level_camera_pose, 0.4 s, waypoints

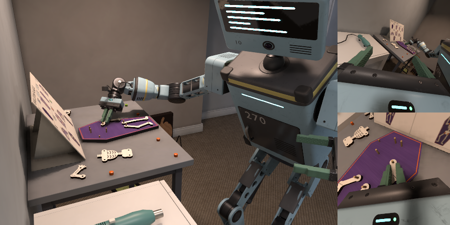R -297 563 1228, -22 60 -77, -96 0 28, 12. L 337 357 608, -90 7 42, 40 -19 90, 110. Base. Camera 598, 1 39 92, 100 -2 0
R426641557478560423404500528012 L584589402410507542540481590110 B500500500

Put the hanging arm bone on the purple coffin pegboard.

R426642557478560423404500527027
